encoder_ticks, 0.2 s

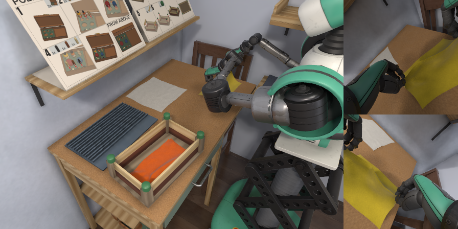R joints 5 39 14 106 47 -74 -9, 478 -403 885, 0 0 -100, 99 15 0, 0, tips 18 38 123, 23 51 124, 7 45 125, -10 43 56, -22 42 51. L joints 72 -7 -86 75 31 -81 77, 477 -189 887, -1 0 -100, -99 12 1, 0, tips 20 -47 122, 23 -61 124, 5 -45 123, -10 -43 56, -22 -41 51. Torso joints 286. Base. Camera 35 800 1585, 44 -62 -65, -81 -58 0
2105,2496,2203,3248,2578,1201,1951,0,18,38,123,23,51,124,7,45,125,-10,43,56,-22,42,51,2863,1972,1067,2900,2401,1132,2920,0,20,-47,122,23,-61,124,5,-45,123,-10,-43,56,-22,-41,51,286,0,0,2048

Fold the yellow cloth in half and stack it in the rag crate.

2126,2507,2201,3254,2588,1177,1957,0,17,55,116,22,45,122,5,37,119,-10,43,56,-21,41,51,2889,1983,1069,2916,2432,1128,2916,0,18,-59,115,23,-55,122,5,-41,120,-10,-43,56,-21,-41,52,287,0,0,2048
